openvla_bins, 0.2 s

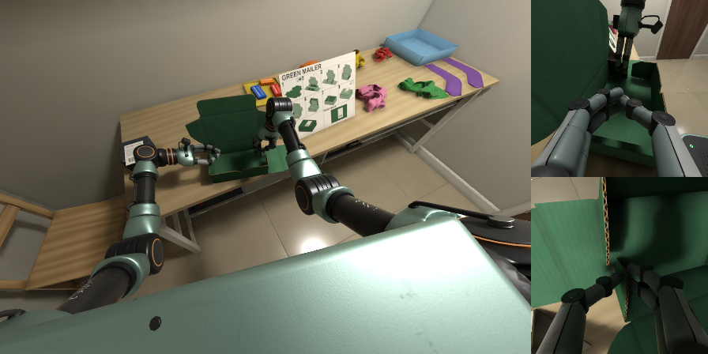R -13 -121 801, -25 47 85, -96 -1 -28, 5, tips 0 -6 143, 12 18 148, -12 15 148. L -196 -93 717, 84 -13 52, 39 82 -42, 0, tips 0 5 144, 12 -3 146, -12 -3 146. Base. Camera 670, 0 -52 -85

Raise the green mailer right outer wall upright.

130 120 110 127 121 122 51 128 122 129 128 128 128 128 129 128 134 133 133 110 99 158 0 128 128 128 128 128 128 128 128 128 128 128 128
